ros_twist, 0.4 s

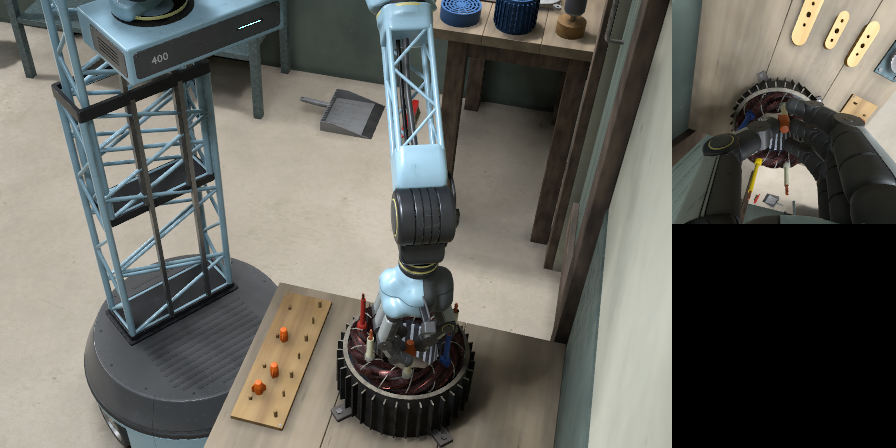R 848 -9 1031, 1 0 -100, -56 -83 0, 10, tips 0 -17 175, 30 11 176, 0 16 178, -30 11 176. Base. Camera 1484 -677 2140, -57 46 -68, 62 78 1

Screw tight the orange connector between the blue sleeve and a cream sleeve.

twist: {linear: {x: -0.001, y: 0.001, z: -0.002}, angular: {x: 0.01, y: 0.01, z: -1.65}}
gripper: {position: 0.000}
thumb: {thumb_x: 0.000, thumb_y: 0.000, thumb_z: 0.000}
index: {index_x: 0.000, index_y: -0.003, index_z: 0.001}
middle: {middle_x: 0.000, middle_y: 0.000, middle_z: 0.000}
ring: {ring_x: 0.000, ring_y: 0.000, ring_z: 0.000}
cmd_vel: {linear: {x: 0.000, y: 0.000}, angular: {z: 0.000}}
